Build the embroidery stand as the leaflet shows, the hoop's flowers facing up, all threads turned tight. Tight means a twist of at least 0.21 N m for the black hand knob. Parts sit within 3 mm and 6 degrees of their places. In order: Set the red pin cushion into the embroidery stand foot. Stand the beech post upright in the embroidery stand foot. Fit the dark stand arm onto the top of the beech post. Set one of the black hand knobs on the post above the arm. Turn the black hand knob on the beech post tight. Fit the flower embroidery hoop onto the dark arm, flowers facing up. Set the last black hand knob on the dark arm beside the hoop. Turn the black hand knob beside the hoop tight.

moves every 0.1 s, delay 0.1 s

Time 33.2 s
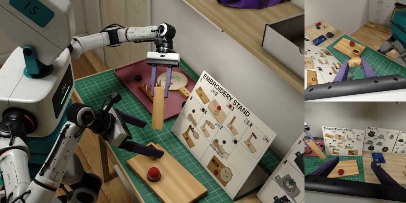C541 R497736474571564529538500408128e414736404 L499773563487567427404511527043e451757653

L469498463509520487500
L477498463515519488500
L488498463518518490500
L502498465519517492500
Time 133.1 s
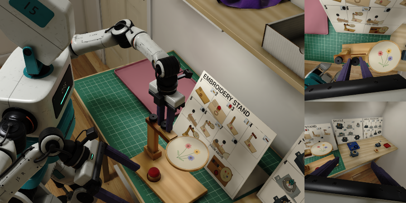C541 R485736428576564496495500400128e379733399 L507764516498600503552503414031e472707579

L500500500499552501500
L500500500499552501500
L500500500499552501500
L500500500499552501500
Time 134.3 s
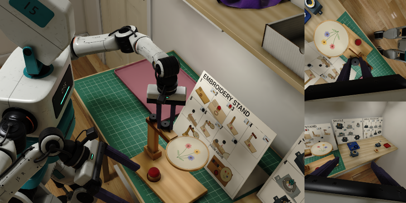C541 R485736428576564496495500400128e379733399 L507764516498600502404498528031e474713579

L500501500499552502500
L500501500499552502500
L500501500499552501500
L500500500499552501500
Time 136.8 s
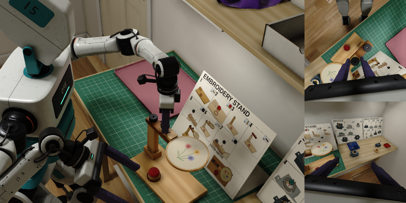C541 R485736428576564496495500400128e379733399 L507764516498600503482497598041e474714579

L500500500501448499500
L500500500501449499500
L500500500501449498500
L500500500501448498500
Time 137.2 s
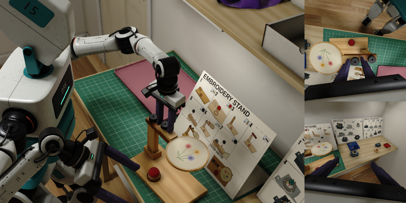C541 R485736428576564496495500400128e379733399 L507764516498600503418497557041e474713579

L500500500500448499500
L500500500500448499500
L500500500501448499500
L500500500501448499500
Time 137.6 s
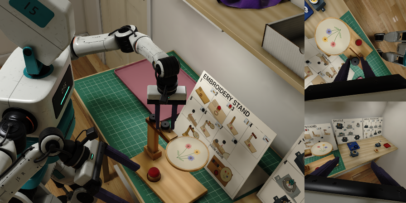C541 R485736428576564496495500400128e379733399 L507764516498600502402499480041e474711579

L500500500501448499500
L500500500501448499500
L500500499501448499500
L500500500501448499500
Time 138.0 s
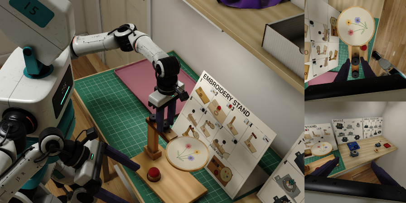C541 R485736428576564496495500400128e379733399 L507764516498600502445501416041e473710579

L500500500501448499500
L500500500501448499500
L500500500501448498500e497491499
L500500500501448499500
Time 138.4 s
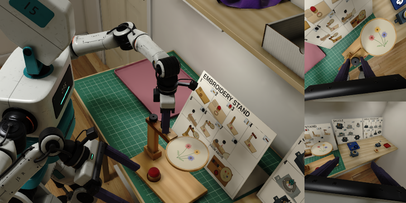C541 R485736428576564496495500400128e379734399 L507764516498600502522502402041e472707579

L500499500501448499500
L500500500501448499500
L500500500501448499500
L500500500501448499500
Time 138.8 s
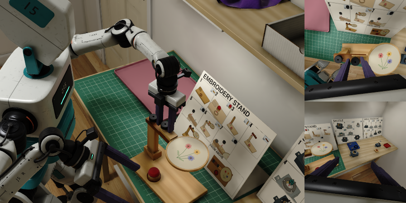C541 R485736428576564496495500400128e379734399 L507764516498600502585503448041e471705579

L500500500501450499500
L500500500501466500500
hold
L500500500500498500500
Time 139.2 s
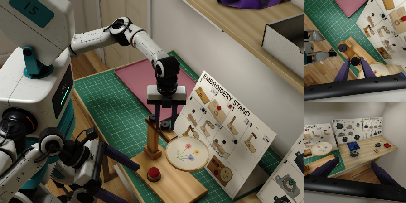C541 R485736428576564496495500400128e379734399 L507764516498600502600502505041e470704578

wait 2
L500500501500500500460
L500500500500500500460
L500500500500500500460
hold
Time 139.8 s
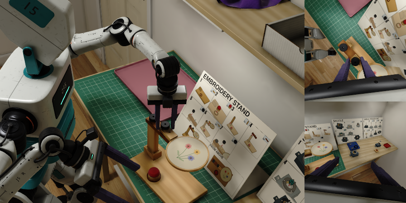C541 R485736428576564496495500400128e379734399 L507764516498600502600502505041e470704579

hold
L500500500500500500490
L500500500500502500490
L500500500500518500490
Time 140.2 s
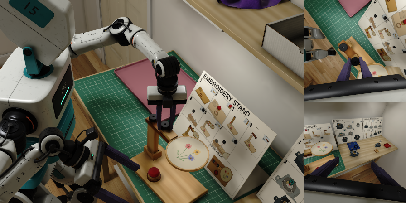C541 R485736428576564496495500400128e379734399 L507764516498600502600502505031e470704579

L500500500499539501500
L500500500499550501500
L500500500499552501500
L500500500499552501500
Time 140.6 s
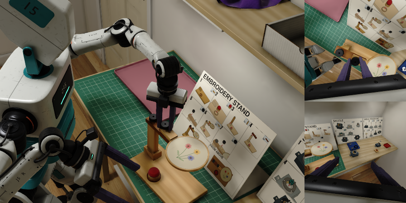C541 R485736428576564496495500400128e379734399 L507764516498600502586503449031e471706579

L500500500499552501500
L500500500499552501500
L500500500499552501500
L500500500499552501500
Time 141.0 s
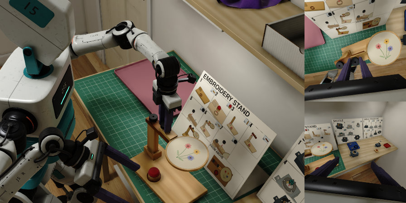C541 R485736428576564496495500400128e379734399 L507764516498600502523503403031e472708579

L500500500499552501500
L500500500499552501500
L500500500499552501500
L500500500499552501500
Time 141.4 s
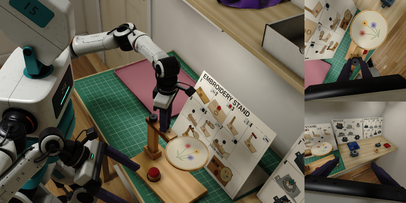C541 R485736428576564496495500400128e379734399 L507764516498600503447501415031e473710579

L500500500499552501500
L500501500499552501500
L500501500499552501500
L500501500499552502500
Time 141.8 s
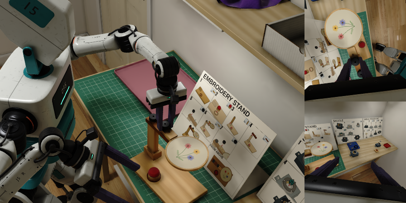C541 R485736428576564496495500400128e379734399 L507764516498600503402499479031e474712579

L500501500499552502500
L500501500499552501500
L500501500499552501500
L500501500499552502500
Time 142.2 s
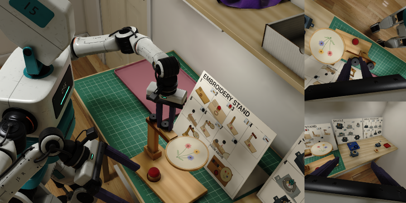C541 R485736428576564496495500400128e379734399 L507764516498600502416497555031e474714579

L500501500499552502500
L500501500499552501500
L499500500499552501500
L500500500499552502500
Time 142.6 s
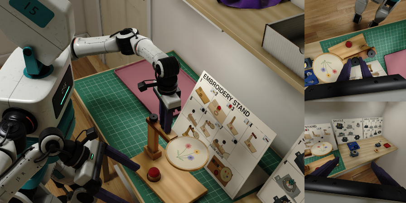C541 R485736428576564496495500400128e379734399 L507764516498600502481498598031e475715579

L500501500499552502500
L500501500499552501500
L499500500499551501500
L500500500500534501500
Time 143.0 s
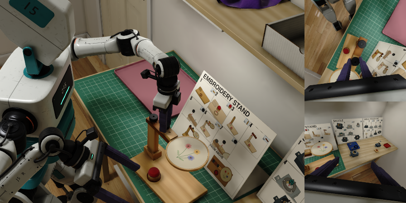C541 R485736428576564496495500400128e379734399 L507764516498600502556499583031e475716579

L500500500500513500500
hold
hold
L500500500500500500511
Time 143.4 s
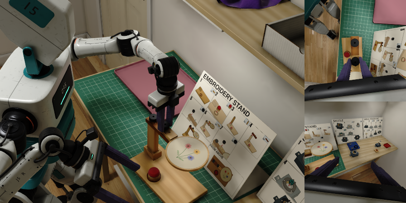C541 R485736428576564496495500400128e379734399 L507764516498600502572500569031e475716579

hold
hold
hold
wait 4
L500500500500499500500
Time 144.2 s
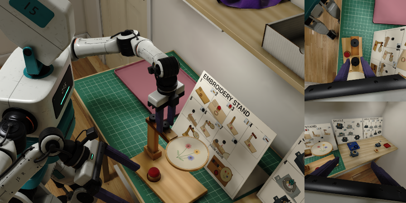C541 R485736428576564496495500400128e379734399 L507764516498600502572500569042e475716579

L500500500501482500500
L500500500501461500500
L500500500501451499500
L500500500501448499500e498494503
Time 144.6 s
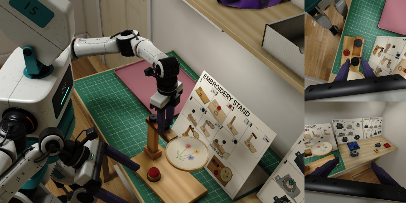C541 R485736427576564496495500400128e379734399 L507764516498600502541499591042e475716579

L500500500501448499500
L500500500501448498500
L500501500501448499500
L500500500500448499500
